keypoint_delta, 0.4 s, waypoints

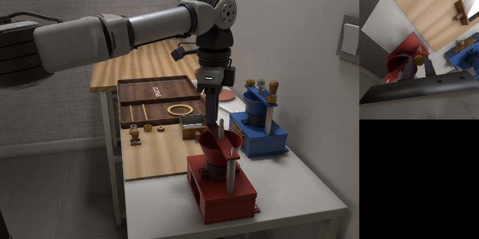R 71 303 641, 1 100 0, 27 0 96, 23. Camera 1328, 0 44 90, 100 1 0

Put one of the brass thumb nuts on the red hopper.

R499500501493499533506499466
